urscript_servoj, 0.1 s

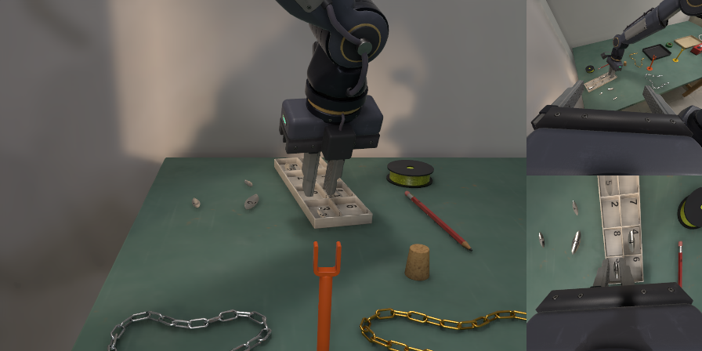R joints 5 53 -11 74 14 45 94, 604 -232 862, 16 32 -93, 90 -43 0, 18. L joints -26 -7 -7 122 41 30 99, 399 32 1198, 47 -74 -48, -87 -49 -11, 110. Torso joints 537. Camera 121 -756 1143, 56 75 -36, 80 -60 0
servoj([0.0869, 0.9227, -0.1925, 1.3000, 0.2393, 0.7804, 1.6359]) # right
rq_move(214) # right
servoj([-0.4541, -0.1155, -0.1142, 2.1261, 0.7207, 0.5222, 1.7264]) # left
rq_move(0) # left
set_torso([0.537])

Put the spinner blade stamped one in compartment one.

servoj([0.0171, 0.9020, -0.1981, 1.3247, 0.2306, 0.7886, 1.6745]) # right
rq_move(202) # right
